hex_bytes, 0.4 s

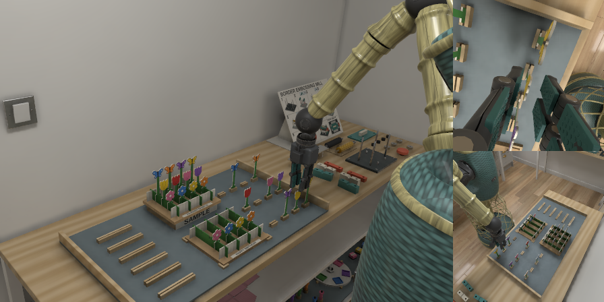R 291 702 1276, 0 100 0, 72 0 -70, 24. Base. Camera 833, 2 42 91, 100 -5 0

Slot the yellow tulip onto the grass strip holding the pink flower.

80680488F800800800C92800800800
